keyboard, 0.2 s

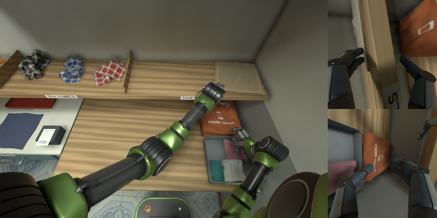R 377 738 353, -22 54 81, -14 -84 52, 40, tips 0 -29 145, 12 28 146, -12 28 147. L 293 637 556, 47 45 75, -25 89 -38, 80, tips 0 49 146, 12 -49 147, -12 -49 147. Base. Head 0 54. Camera 968, 0 81 58, 100 0 0

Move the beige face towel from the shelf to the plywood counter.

R> x1 L> a22 q1 x1
